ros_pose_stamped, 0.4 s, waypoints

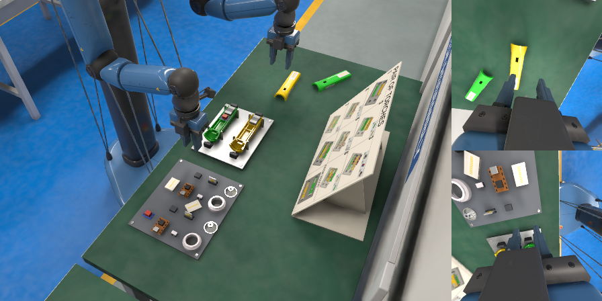R 415 -222 82, 0 1 -100, -100 -6 0, 28. L 455 224 101, 0 0 -100, -100 -9 0, 46. Base. Camera 943 -802 940, -38 54 -75, 83 56 -2
right_pose: {position: {x: 0.4151, y: -0.2222, z: 0.0816}, orientation: {x: -0.730, y: 0.684, z: 0.003, w: 0.005}}
right_gripper: {position: 0.0278}
left_pose: {position: {x: 0.4555, y: 0.2236, z: 0.1008}, orientation: {x: 0.738, y: -0.675, z: 0.000, w: 0.002}}
left_gripper: {position: 0.0457}
base: {forward: 0.0000, left: 0.0000, turn_left: 0.000}

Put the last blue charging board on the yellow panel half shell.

right_pose: {position: {x: 0.4212, y: -0.3870, z: 0.0774}, orientation: {x: -0.721, y: 0.693, z: -0.001, w: -0.001}}
left_pose: {position: {x: 0.4554, y: 0.2234, z: 0.1009}, orientation: {x: 0.738, y: -0.675, z: 0.000, w: 0.002}}
base: {forward: 0.0001, left: -0.0001, turn_left: 0.000}
